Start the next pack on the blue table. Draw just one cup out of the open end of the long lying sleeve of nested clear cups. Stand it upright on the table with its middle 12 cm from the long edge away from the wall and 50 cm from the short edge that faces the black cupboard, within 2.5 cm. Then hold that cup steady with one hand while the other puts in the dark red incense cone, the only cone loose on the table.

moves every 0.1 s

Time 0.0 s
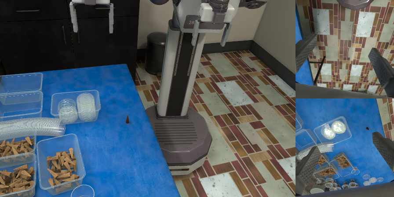C541 R464598445500600500600500508104e460518506 L568613464500600500600500508104e628524461

R501499501 L501499501
R501501501 L501501501
R501506501e500507498 L501506501e499507499
R501513501e500514498 L501513501e499515500
R501519501e501521498 L501520501e499521500
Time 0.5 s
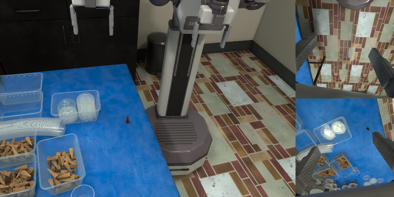C541 R464601445500600500600500509104e460521506 L568616464500600500600500508104e627527461

R501524501e499524498 L501525501e499525498
R501526501e498525498 L501527501e498526497
R501524501e498524498 L501525502e499525498
R501521502e500523498 L501522501e499523499
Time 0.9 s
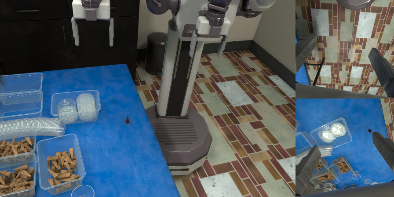C541 R464611444500600500600500508104e459530506 L568626464500600500600500508104e627537460

R502521502e500523498 L501521501e500523500
R502523502e500524498 L501523501e499524499
R501523501e500524498 L501523501e499524499
R501522501e500523498 L501522501e499523500
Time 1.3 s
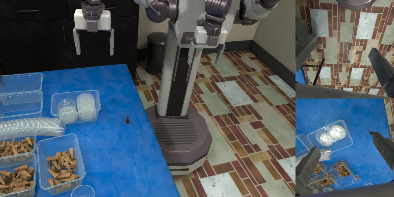C541 R464620445500600500600500508104e459540506 L568636464500600500600500508104e627546460

R501521501e500523498 L501521501e499523500
R501521501e500523498 L501522502e499523500
R501521501e501523498 L501522502e499523500
R501521501e501522498 L501521501e499523500
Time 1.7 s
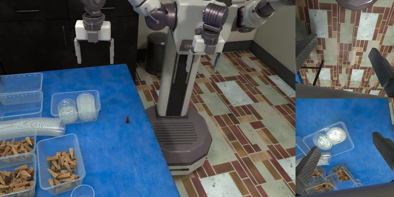C541 R464629445500600500600500509104e459549506 L568645465500600500600500508104e627555460

R501519501e502521499 L501519501e500522501
R501513501e503518499 L501514501e501518502
R501506501e503510499 L501507501e501510502
L501501501
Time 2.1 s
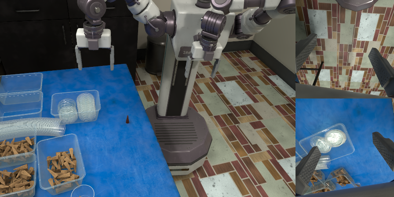C541 R464635445500600500600500508104e460556506 L568651465500600500600500508104e628562461

hold
hold
hold
hold
